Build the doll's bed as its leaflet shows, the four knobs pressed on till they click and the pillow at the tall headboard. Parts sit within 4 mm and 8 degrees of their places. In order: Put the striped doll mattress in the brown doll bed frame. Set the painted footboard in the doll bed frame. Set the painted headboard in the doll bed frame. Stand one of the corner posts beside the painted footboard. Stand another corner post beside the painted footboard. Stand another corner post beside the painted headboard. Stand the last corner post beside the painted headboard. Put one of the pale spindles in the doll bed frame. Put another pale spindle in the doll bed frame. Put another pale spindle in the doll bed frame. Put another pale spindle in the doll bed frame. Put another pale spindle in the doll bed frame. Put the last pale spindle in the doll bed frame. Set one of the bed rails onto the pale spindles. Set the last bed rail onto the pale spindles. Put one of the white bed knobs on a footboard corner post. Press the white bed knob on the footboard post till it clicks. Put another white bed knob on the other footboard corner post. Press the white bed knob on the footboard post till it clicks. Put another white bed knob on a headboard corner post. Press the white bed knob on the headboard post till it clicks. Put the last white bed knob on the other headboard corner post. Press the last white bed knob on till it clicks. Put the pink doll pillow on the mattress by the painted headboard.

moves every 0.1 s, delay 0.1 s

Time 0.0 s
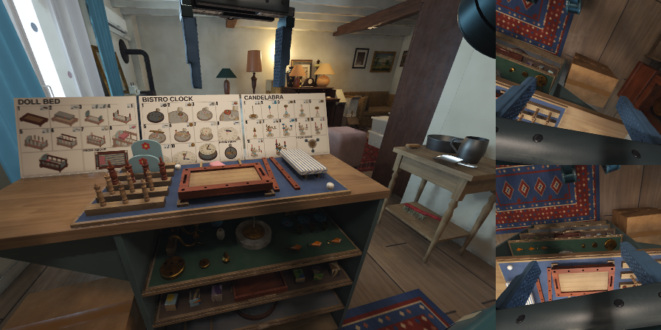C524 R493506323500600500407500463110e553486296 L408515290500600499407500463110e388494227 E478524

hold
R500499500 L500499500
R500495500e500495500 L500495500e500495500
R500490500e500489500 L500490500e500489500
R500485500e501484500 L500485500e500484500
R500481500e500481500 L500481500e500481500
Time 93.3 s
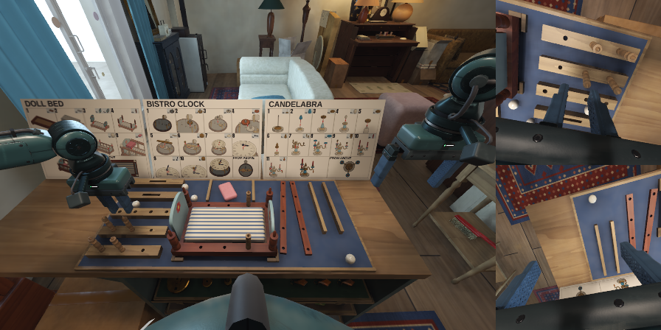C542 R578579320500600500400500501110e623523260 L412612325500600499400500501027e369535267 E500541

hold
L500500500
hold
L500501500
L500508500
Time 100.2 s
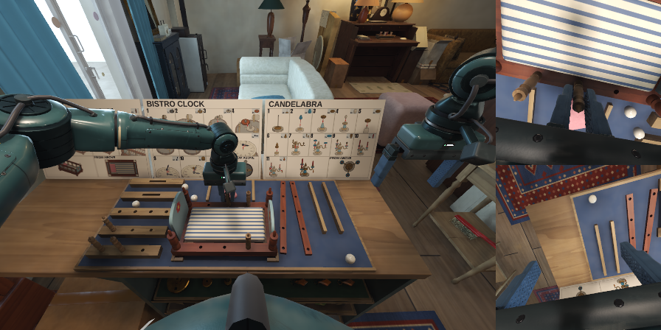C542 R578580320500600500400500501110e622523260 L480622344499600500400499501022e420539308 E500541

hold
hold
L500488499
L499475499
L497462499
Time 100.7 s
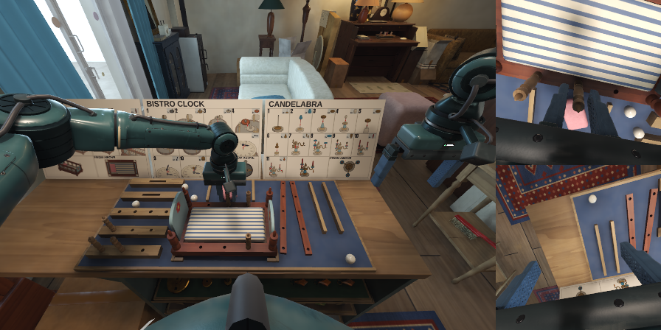C542 R578580320500600500400500501110e622523260 L480618343499600500400499501027e419537308 E500541

L493455497
L481460491e477475489
L468470485e467478484
L459479480e459485479
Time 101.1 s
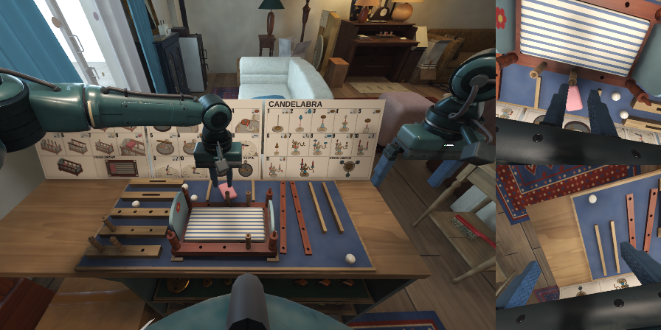C542 R578580320500600500400500501110e622523260 L476603342499600500400499501027e413529305 E500541

L455486479e457492476
L454493479e457497473
L454498478e460499471
L454502478
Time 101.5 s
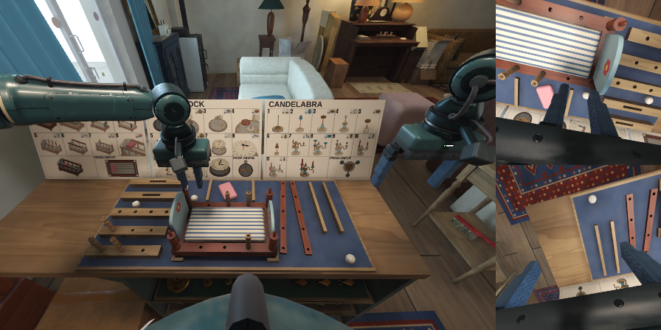C542 R578580320500600500400500501110e622523260 L455596332500600500400500501027e390525291 E500541

L454505478
L455510479
L456515479
L457519479
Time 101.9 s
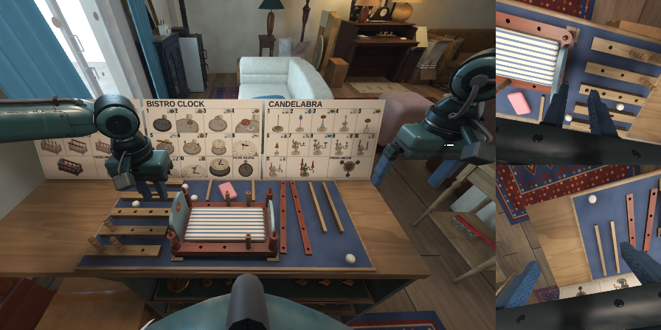C542 R578580320500600500400500501110e622523260 L437598323500600500400500501027e378528280 E500541

L457520480
L458521481
L461521482
L471520486
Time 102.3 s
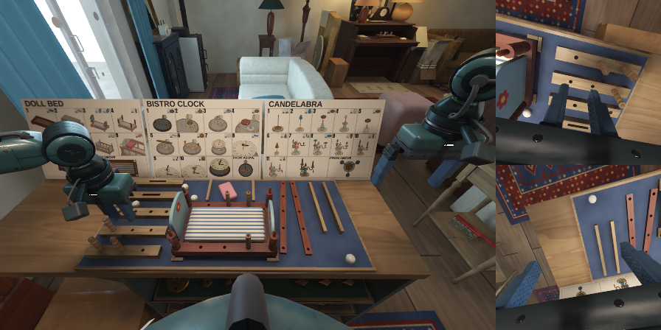C542 R578580320500600500400500501110e622523260 L419607315500600500400500501027e367535263 E500541

L482517492e494504484
L492511496
hold
hold
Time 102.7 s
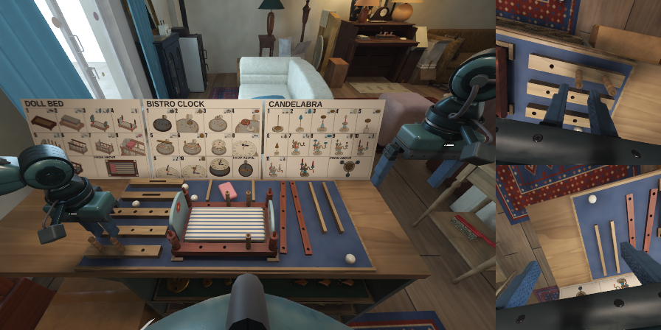C542 R578580320500600500400500501110e622523260 L410614310500600500400500501027e364538255 E500541

hold
L500508500
L499516500
L499524500
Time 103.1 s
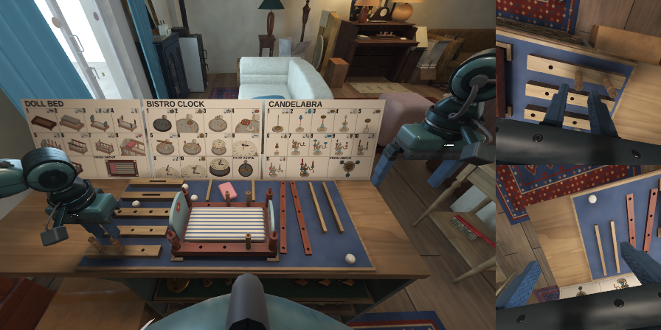C542 R578580320500600500400500501110e622523260 L410616310500600499400500501027e364538256 E500541

L500528501
L501524500
L500517500
L500509500
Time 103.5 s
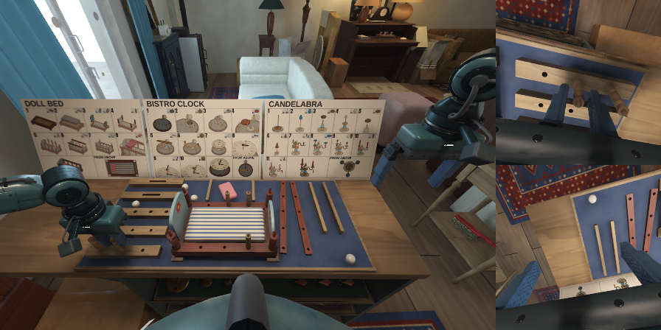C542 R578580320500600500400500501110e622523260 L410627310500600499400500501027e365541259 E500541

hold
hold
L500499500500500500472
hold
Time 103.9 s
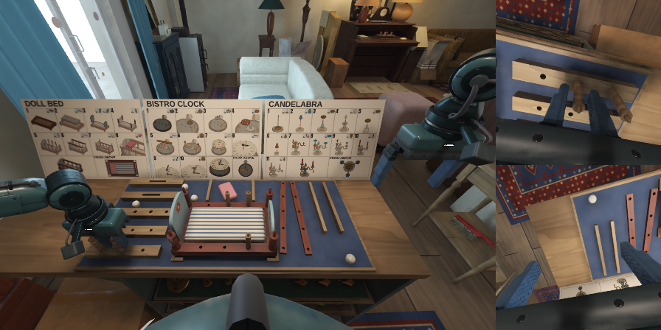C542 R578580320500600500400500501110e622523260 L410628310500600499400500501027e365541260 E500541

hold
hold
hold
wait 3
L500487500
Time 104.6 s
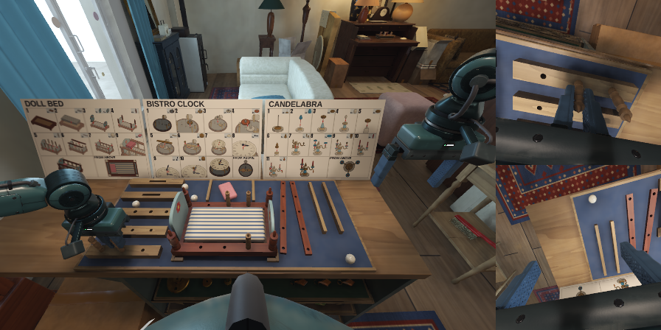C542 R578580320500600500400500501110e622523260 L410628310500600499400500501012e365541260 E500541

L501473500
L507461499
L514455499
L526458499
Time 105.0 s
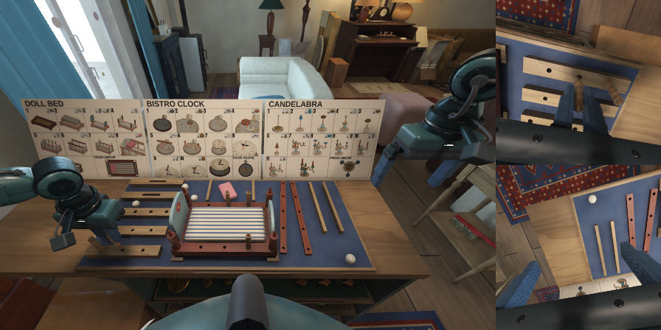C542 R578580320500600500400500501110e623523260 L411618310500600500400500501012e364539257 E500541

L537464500
L542467500
L542468499
L543469499
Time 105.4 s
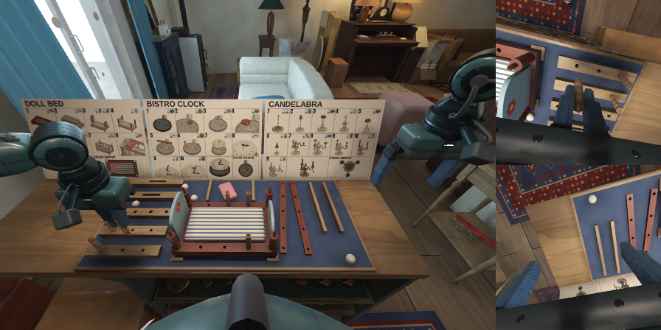C542 R578580320500600500400500501110e622523260 L427599310499600500400499501012e369532267 E500541

L544471499
L546479499e527479533
L547491500e531482534
L546510500
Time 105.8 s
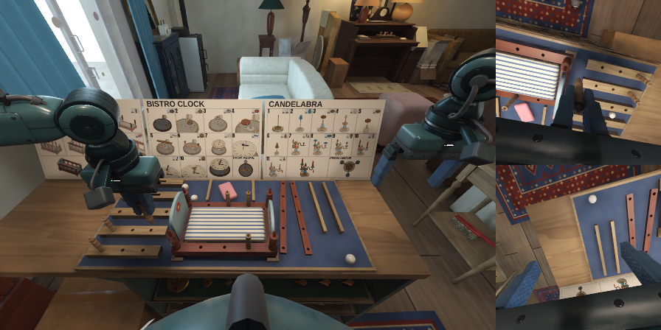C542 R578580320501600500400501501110e622523260 L444589310499600500400499501012e377526278 E500541

L544525500
L541533499
L540535500
L539536500
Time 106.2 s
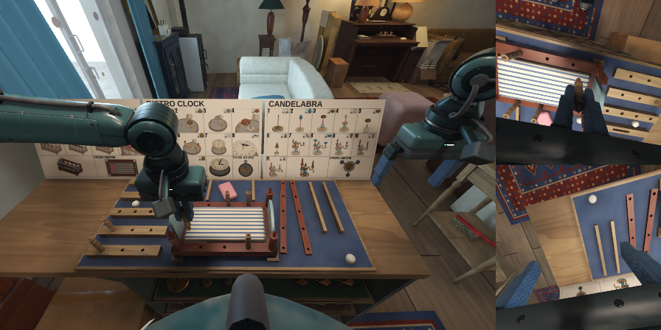C542 R578579320500600500400500501110e622523260 L463597309499600499400499500012e393525293 E500541

L536535500e535514523
L526531500
L514525500
L505514500
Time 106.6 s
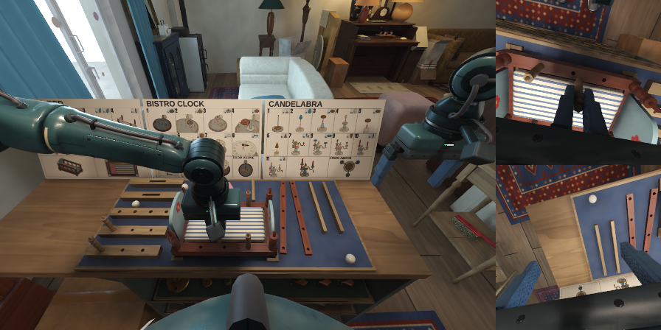C542 R578580320500600500400500501110e622523260 L478611309499600499400499500012e408532303 E500541

L501505500
hold
hold
hold
L499501501
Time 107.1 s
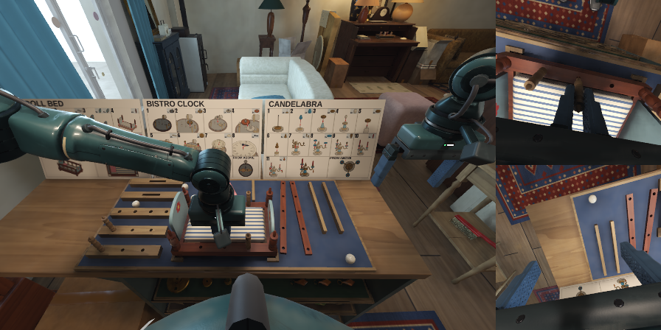C542 R578580320500600500400500501110e622523260 L480615309499600500400499501012e410534304 E500541

L500503501
L500505501
L500505500
L500505500
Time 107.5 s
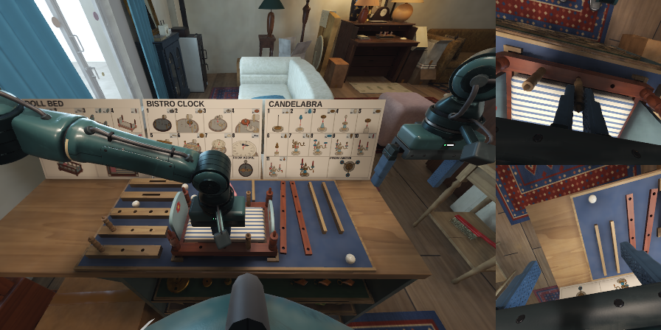C542 R578580320500600500400500501110e622523260 L479617309499600500400499501012e410535305 E500541

L500506500
L500506500
L500505500
L500505500
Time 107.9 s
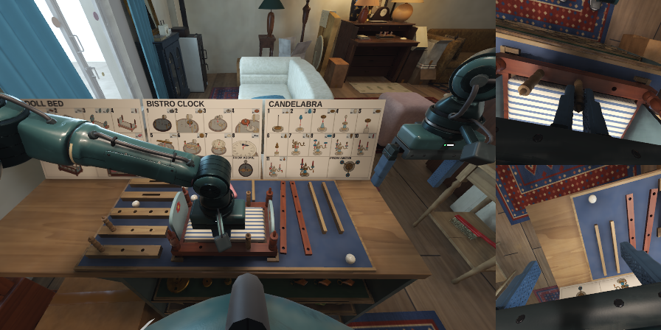C542 R578580320500600500400500501110e622523260 L480619309499600500400499501012e410536305 E500541

L500506500
L500506500
L500505500
L500503500
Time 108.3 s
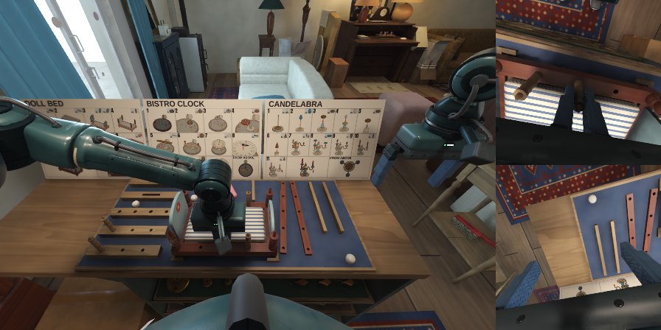C542 R578580320500600500400500501110e622523260 L480621309499600500400499501012e410538305 E500541

hold
hold
L500500500
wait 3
L500500500500500500515
hold
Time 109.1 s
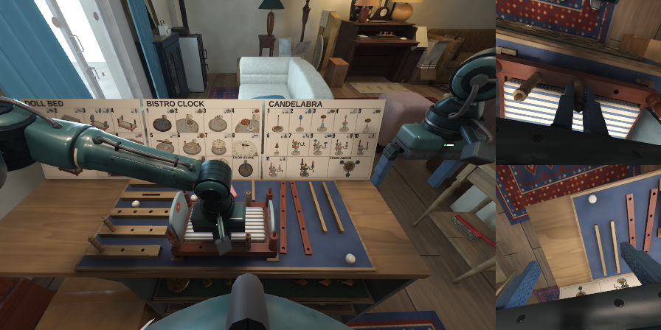C542 R578580320500600500400500501110e622523260 L480622309499600500400499501014e410538305 E500541

hold
hold
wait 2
L500487500
L499473500
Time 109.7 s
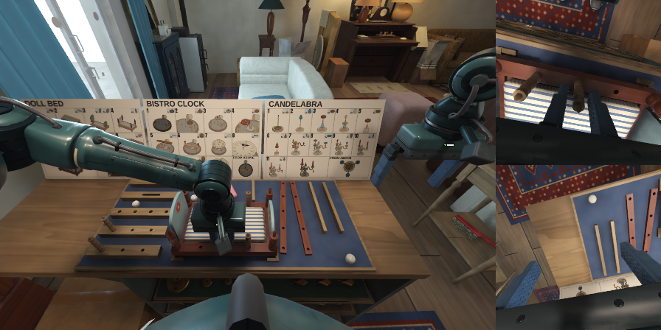C542 R578579320500600500400500501110e622523260 L480622309499600500400499501027e410538305 E500541

L496460501
L490453502
L475459505e471476482
L461470507
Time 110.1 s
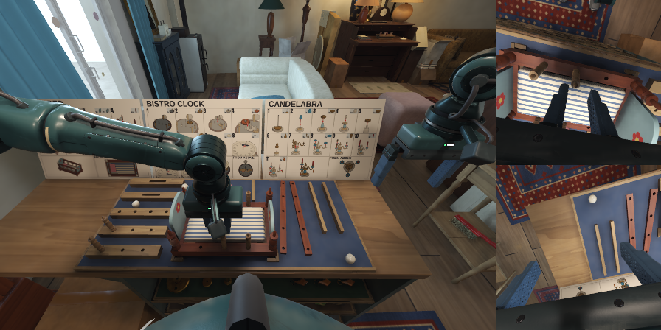C542 R578580320500600500400500501110e622523260 L476603310500600500400500501027e402528300 E500541

L451480509500500500500
L448487510
L447495510
L447502510e466506467
